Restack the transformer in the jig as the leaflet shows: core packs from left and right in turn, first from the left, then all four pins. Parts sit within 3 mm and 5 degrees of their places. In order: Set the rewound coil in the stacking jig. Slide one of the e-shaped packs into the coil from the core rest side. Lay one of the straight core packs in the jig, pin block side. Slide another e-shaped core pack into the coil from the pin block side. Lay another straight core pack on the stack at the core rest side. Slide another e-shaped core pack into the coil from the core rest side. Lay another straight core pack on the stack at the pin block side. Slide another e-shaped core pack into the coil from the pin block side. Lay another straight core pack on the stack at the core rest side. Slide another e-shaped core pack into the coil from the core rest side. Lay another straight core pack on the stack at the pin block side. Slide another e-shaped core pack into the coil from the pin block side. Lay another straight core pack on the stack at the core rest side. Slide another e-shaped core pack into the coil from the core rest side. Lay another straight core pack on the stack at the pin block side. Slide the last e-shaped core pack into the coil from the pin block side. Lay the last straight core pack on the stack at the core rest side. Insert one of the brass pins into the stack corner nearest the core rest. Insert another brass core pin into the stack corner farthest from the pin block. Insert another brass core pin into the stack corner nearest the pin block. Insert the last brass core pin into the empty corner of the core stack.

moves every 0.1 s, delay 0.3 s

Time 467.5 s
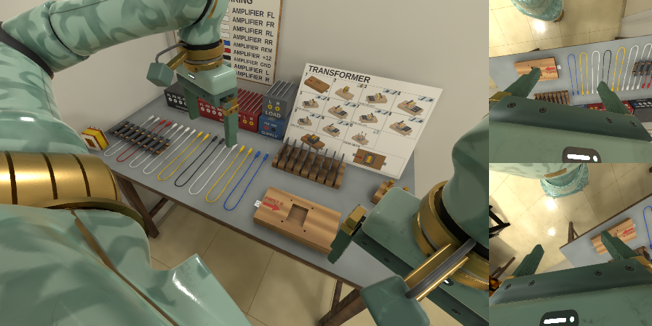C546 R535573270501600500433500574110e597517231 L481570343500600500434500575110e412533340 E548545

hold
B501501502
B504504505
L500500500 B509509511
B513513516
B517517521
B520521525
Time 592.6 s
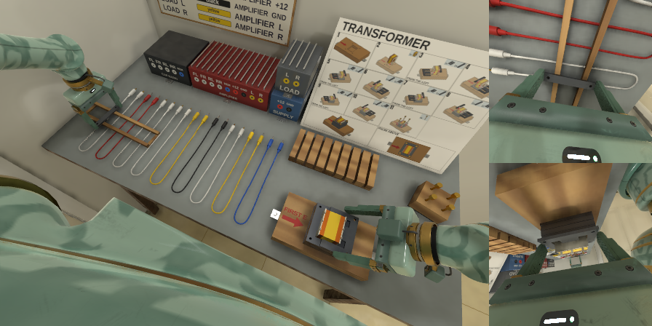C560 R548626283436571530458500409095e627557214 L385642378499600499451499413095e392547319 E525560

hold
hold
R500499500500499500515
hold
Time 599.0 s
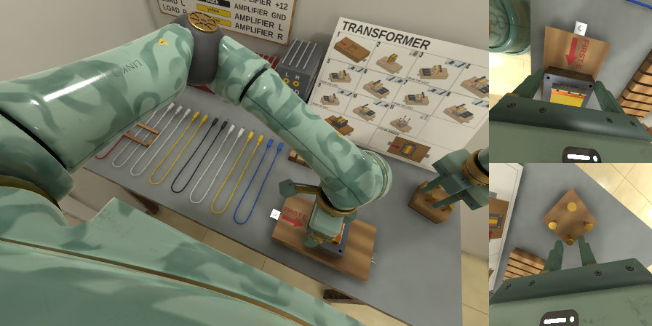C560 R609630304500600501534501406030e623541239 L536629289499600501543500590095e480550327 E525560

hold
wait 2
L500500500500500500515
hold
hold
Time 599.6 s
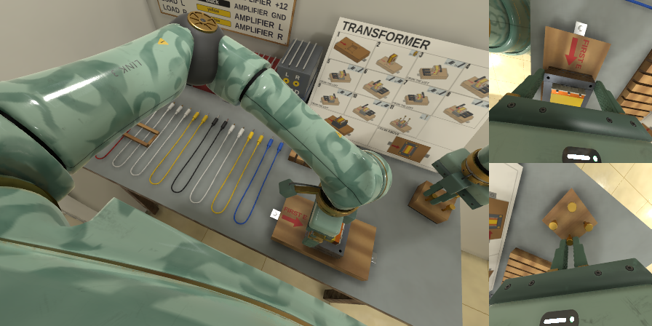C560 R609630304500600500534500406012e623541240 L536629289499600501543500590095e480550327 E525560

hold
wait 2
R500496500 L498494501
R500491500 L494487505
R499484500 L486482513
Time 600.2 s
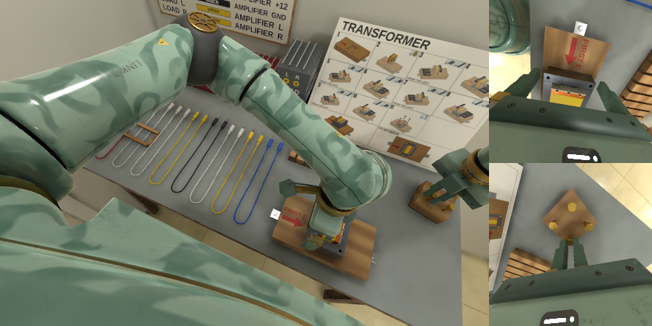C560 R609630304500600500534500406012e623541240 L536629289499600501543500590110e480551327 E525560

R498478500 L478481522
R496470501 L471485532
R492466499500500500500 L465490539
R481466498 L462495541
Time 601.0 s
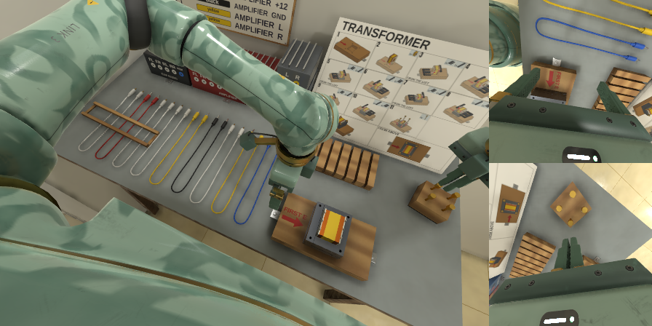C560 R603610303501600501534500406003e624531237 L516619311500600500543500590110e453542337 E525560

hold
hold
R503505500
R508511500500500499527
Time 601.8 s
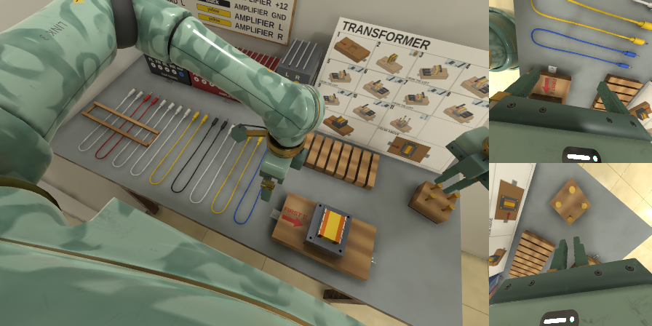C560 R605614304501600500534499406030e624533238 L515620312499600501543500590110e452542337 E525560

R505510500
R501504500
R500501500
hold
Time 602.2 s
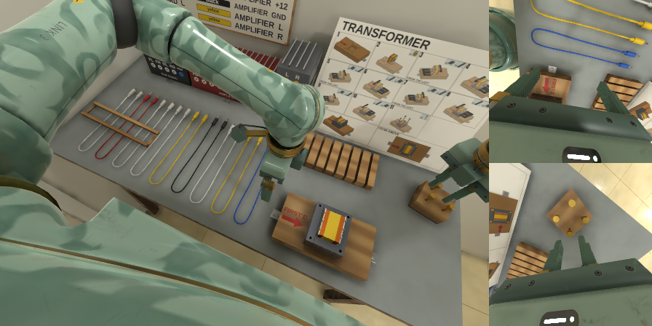C560 R609622304502600499534498406030e623537239 L515620312499600501543500590110e452542337 E525560

hold
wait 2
R499504500
R499509500
R499513500500499499500
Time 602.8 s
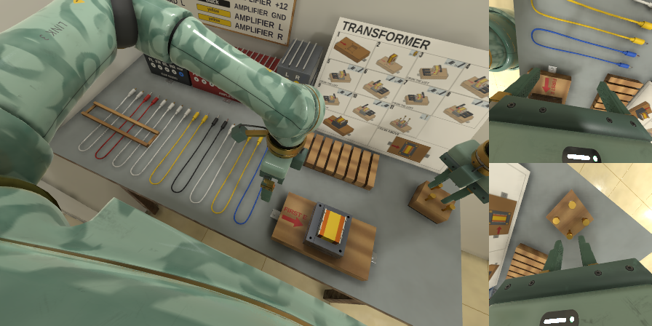C560 R609623304502600499534498406030e623538239 L515620312499600501543500590110e452542337 E525560

R499515500
R499511500
R499506500
hold
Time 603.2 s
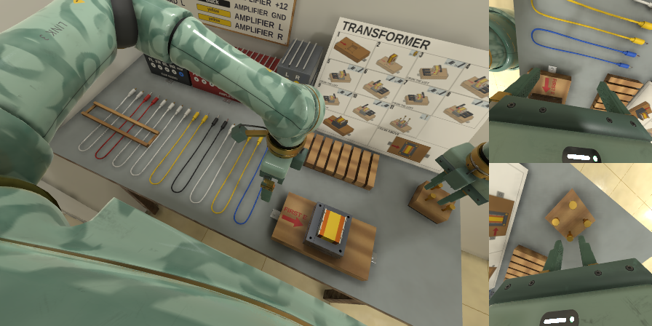C560 R609627304502600499535498406030e623540240 L515620312499600501543500590110e452542337 E525560

R500500500
R500499500501500500477
hold
hold
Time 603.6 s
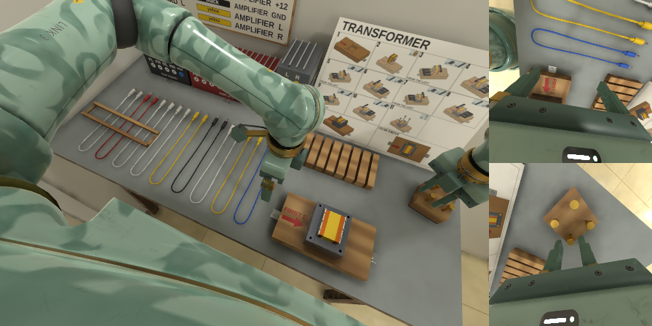C560 R608630304503600499535498406030e622542241 L515620312499600501543500590110e452542337 E525560

hold
hold
R500500499500500500495
hold
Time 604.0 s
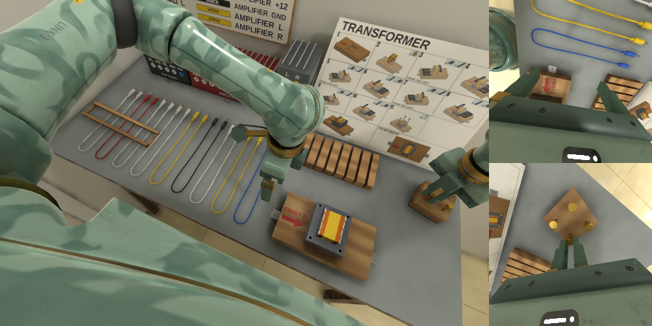C560 R609630304503600500535499406012e622542241 L515620312499600501543500590110e452542337 E525560

hold
hold
R499496500
R499492500
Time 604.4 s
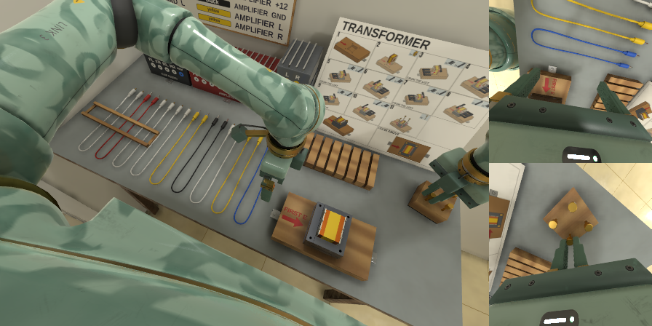C560 R609630304502600500535499406012e622542241 L515620312499600501543500590110e452542337 E525560

R499486500
R499481500
R499478500
R499476500
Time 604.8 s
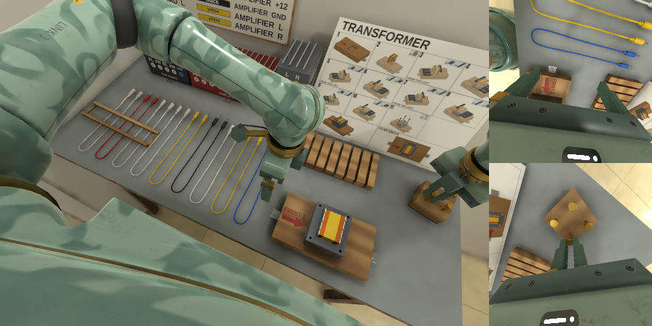C560 R609629304503600500535499406012e622541240 L515620312499600501543500590110e452542337 E525560

R498475500
R496475499499501500500
R488475499500504500500
R478476500500508501500
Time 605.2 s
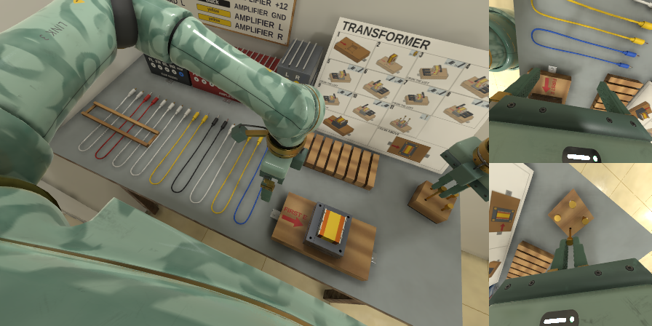C560 R608618304503600500535499406012e624535238 L515620312499600501543500590110e452542337 E525560

R466479500500513501500e496487507
R456482499500516501500e494489511
R451487499500518500500
R449491498500519501500
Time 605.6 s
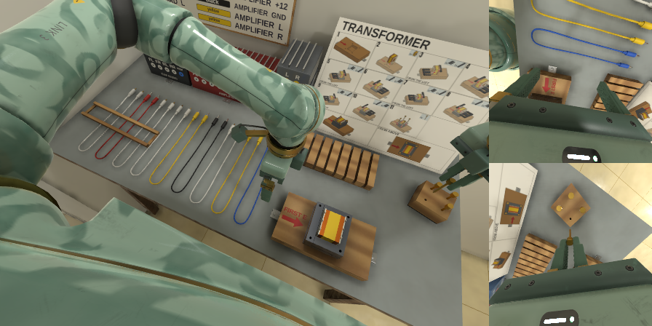C560 R603609304502600500529499404012e623531238 L515620312499600501543500590110e452542337 E525560

R448495498501519501500
R449497498501519501500
R452498499500518501500
R456500499500515501500
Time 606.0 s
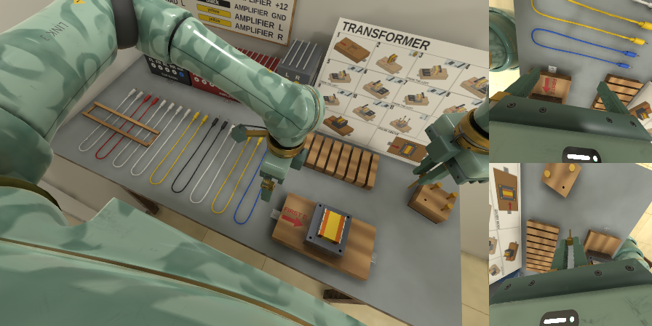C560 R580603304502600500499500400012e619529247 L515620312499600500543500590110e452542337 E525560

R467501499500510501500
R478502499500506501500
R490501499
R497500499500501500500
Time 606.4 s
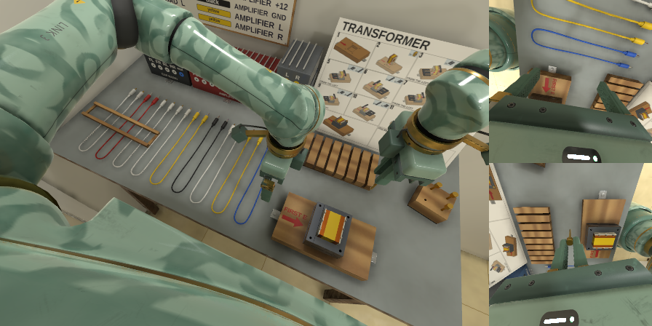C560 R562603303501600501477501403012e614531254 L515620312499600501543500590110e452542337 E525560

hold
hold
B500500499
B496497489
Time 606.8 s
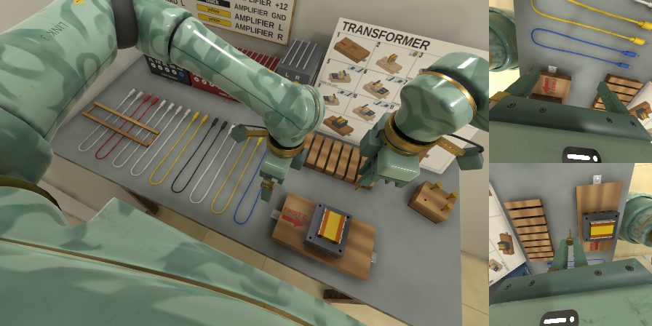C560 R556603303500600500471501404012e612532258 L515620312499600501543500590110e452542337 E525560

B490493472
B486490459
B485490456
B488492465
B494496483
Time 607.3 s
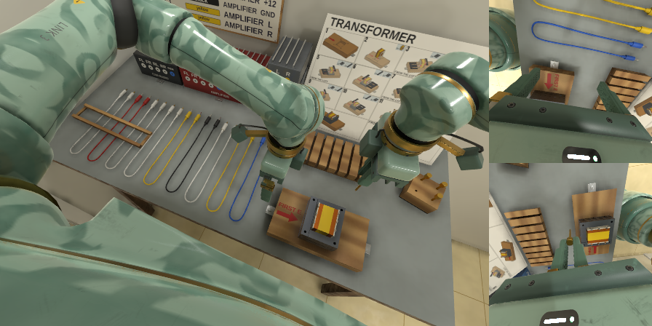C560 R556603303501600500471500404012e611532260 L515620312499600500543500590110e450542337 E525559

hold
hold
hold
hold
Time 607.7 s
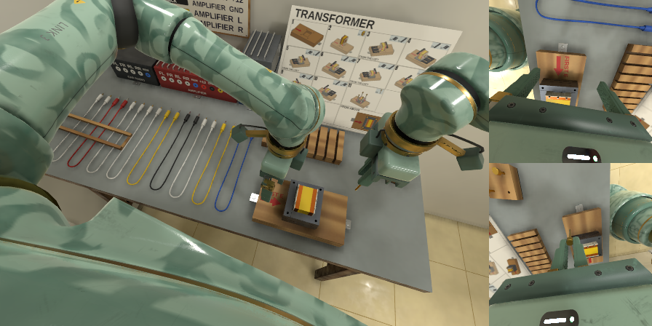C560 R556603303500600501471501404012e612532258 L515620312499600501543500590110e452542338 E525560

R496495500 L493497502
R489492503 L484496508
R479491507 L471496516
R470492509 L462498520
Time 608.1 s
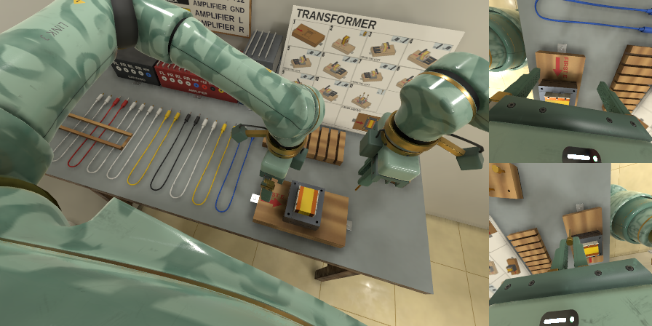C560 R555603303500600501471501404012e611532258 L514619313499600501543500590110e450542338 E525560

R462499511501500500500 L457503523
R459509512 L458507522
R463516511 L467507517
R472519508 L479506510
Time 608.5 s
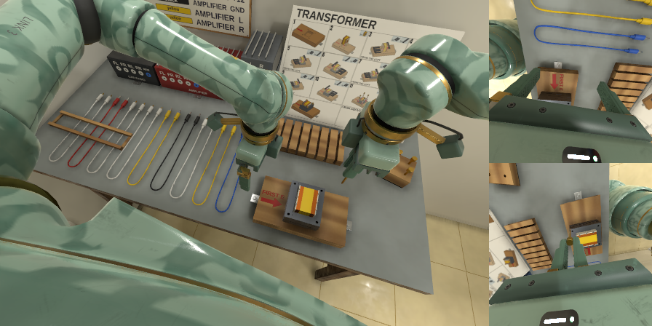C560 R544600307501600501471501404012e603531266 L499619321499600500543500590110e433541338 E525560

R483518504 L490503504
R492515502
R497509500
R500504500
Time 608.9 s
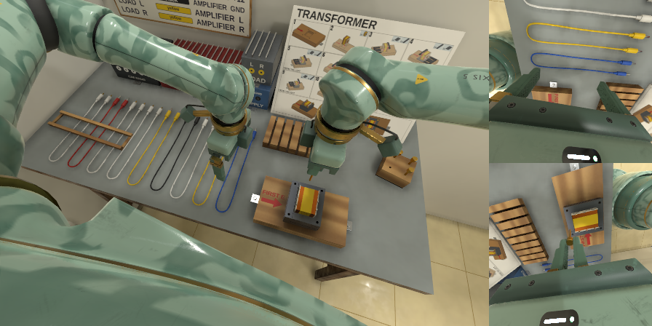C560 R531608310500600501471501404012e593537274 L489622326499600500543500590110e422542335 E525560

hold
hold
hold
hold
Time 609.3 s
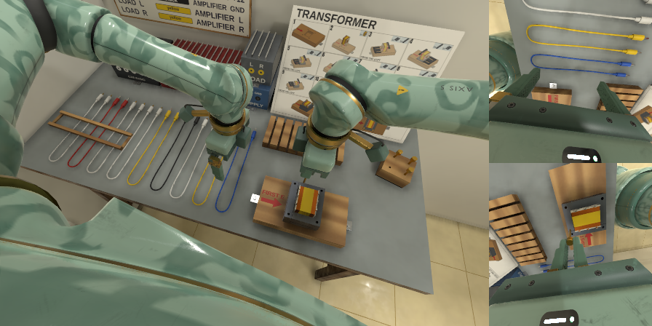C560 R530611311500600501471501404012e592539275 L489622326499600500543500590110e422542335 E525560

hold
R497500500500501501500
R494501501
R492502501501500501500
R492503501501500501500
R494504501
R496504501500500501500
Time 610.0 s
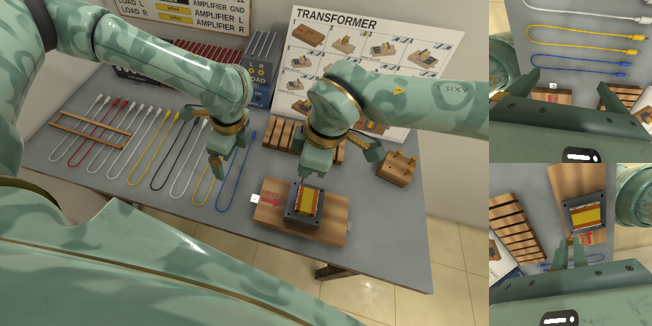C560 R528611311499600502470501405012e591540275 L489622326499600500543500590110e422542335 E525560

R498506500
R499509499
R500513499
R500515499
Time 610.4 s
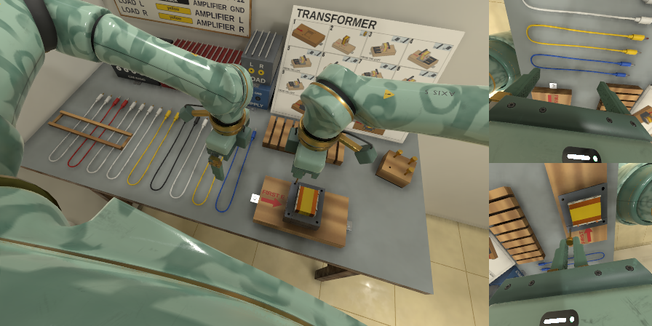C560 R526613312498600502470501405012e590541276 L489622326499600500543500590110e422542335 E525560

R500517500
R500518500
R501516499
R500513499
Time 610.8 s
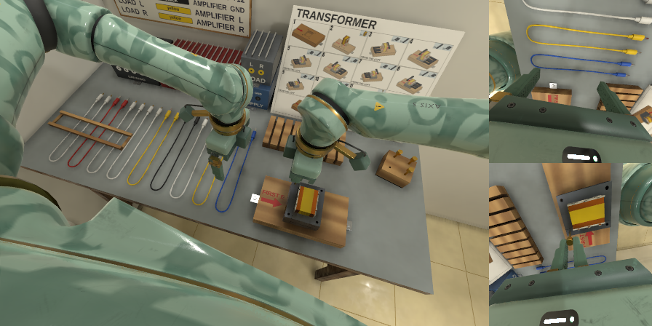C560 R526620312497600502470501405012e589546276 L489622326499600500543500590110e422542335 E525560

R500509499
R500505499
hold
hold
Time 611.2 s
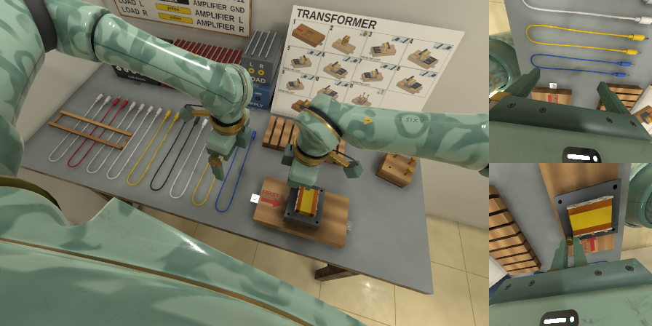C560 R526626312497600502470501405012e589549275 L489622326499600500543500590110e422542335 E525560

hold
R500499500500500500512
hold
hold
hold
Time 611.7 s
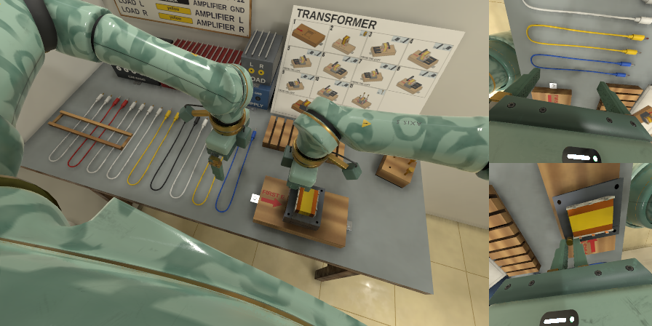C560 R526626311497600502470501405024e589550275 L489622326499600500543500590110e422542335 E525560

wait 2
R501494500
R503486500500499500500
R510476501500496500500
R517470502500493500506
R529469504500490499500
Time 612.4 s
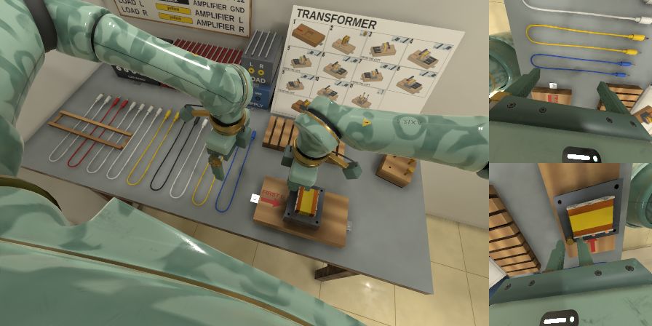C560 R526625312497600502470501404024e589548275 L489622326499600500543500590110e422542335 E525560

R539472505500488499500
R545479506500486500500
R549486506500485500500
R551491506500486499500e522485480
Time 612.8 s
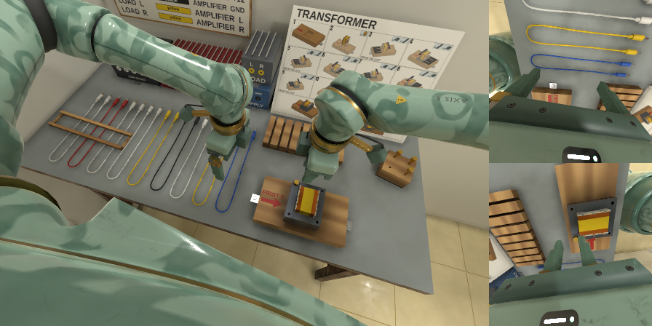C560 R536612313498600502482502402030e598539271 L489622326499600500543500590110e422542335 E525560

R552495506500486499500
R552498507500485499500
R552502507500485499500
R552505507500486499500
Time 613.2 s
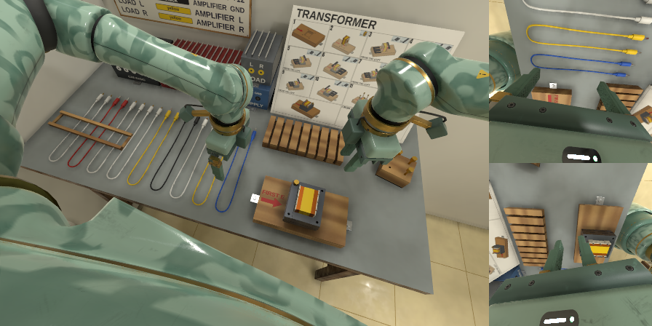C560 R555607316498600502501502400030e606534264 L489622326499600500543500590110e422542335 E525560

R551508506501486499500
R549513506501485499500
R547518505500486499500
R538524504500488499500
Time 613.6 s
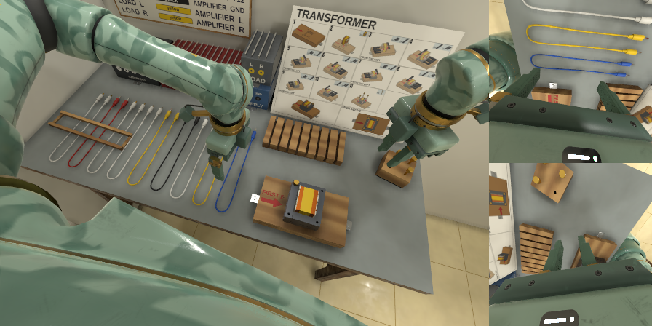C560 R578608319499600501523501403030e613532257 L489622326499600500543500590110e422542335 E525560

R528528504500491499500
R516527502500495499500
R507521501
R501512500501499499500
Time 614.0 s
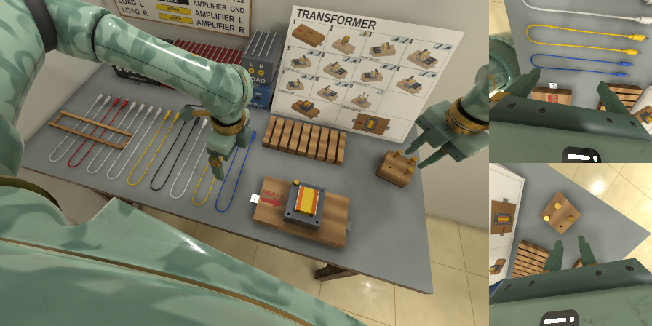C560 R598616322499600501542501409030e615537254 L489622326499600500543500590110e422542335 E525560

R500505500
hold
hold
hold
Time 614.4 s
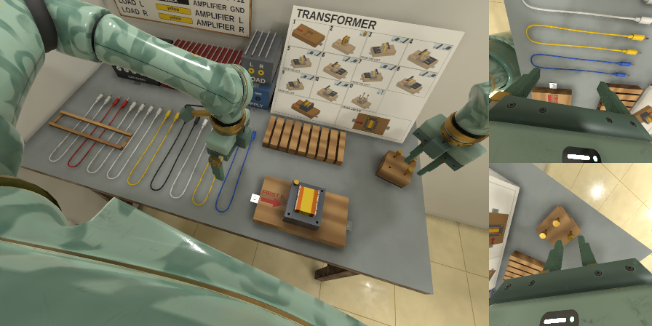C560 R603625322500600501547501412030e614542255 L489622326499600500543500590110e422542335 E525560

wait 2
R499503499
R499507499
R499510499
R499510499
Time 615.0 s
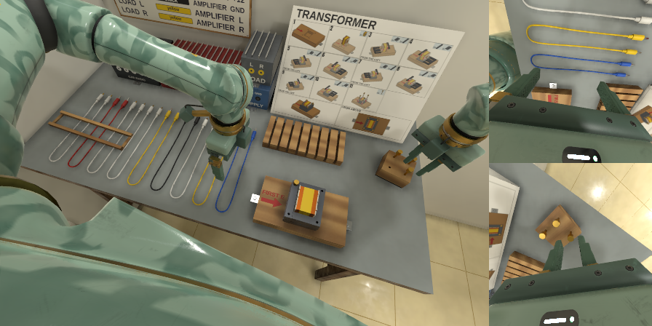C560 R603626323500600501547501412030e614543255 L489622326499600500543500590110e422542335 E525560

R499507499
R499504499
hold
hold
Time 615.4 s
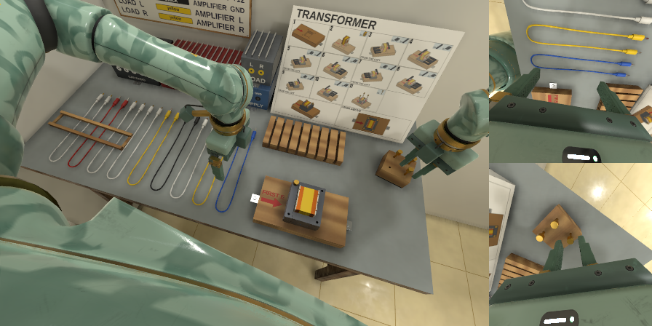C560 R602629322500600501547501412030e613545255 L489622326499600500543500590110e422542335 E525560

R500499500500500500477
hold
hold
hold
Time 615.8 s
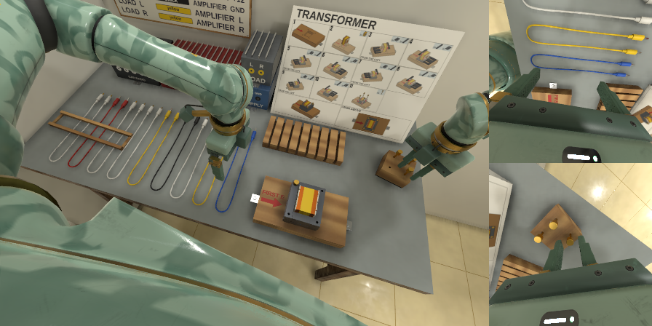C560 R602631322500600501547501412030e613546255 L489622326499600500543500590110e422542335 E525560

hold
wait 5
R499496500
R500491501
R501484500
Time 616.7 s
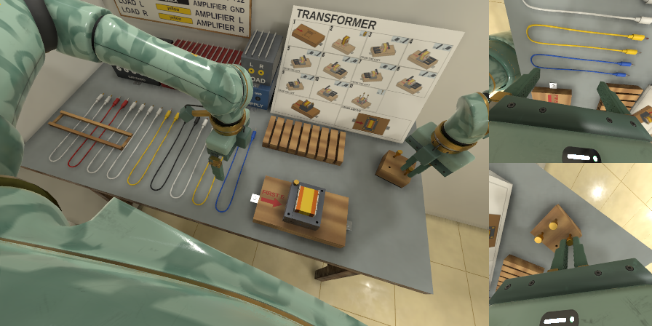C560 R602631322500600501547501412012e613546256 L489622326499600500543500590110e422542335 E525560

R500477499
R498470499500501500500
R494465498500503500500
R486462494499508500500
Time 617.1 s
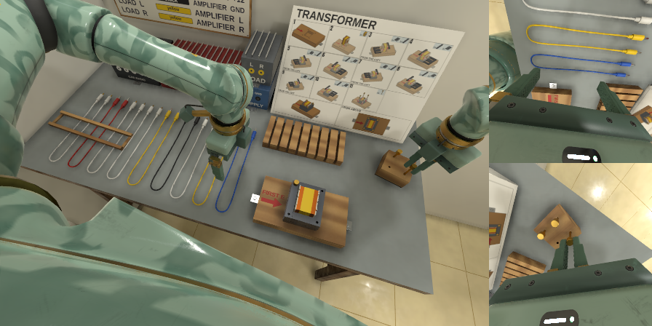C560 R602624322500600501547501412012e614542254 L489622326499600500543500590110e422542335 E525560

R476462490499513501500
R465467486499517501500
R457473483499520501500e500482498
R453479482500522500500
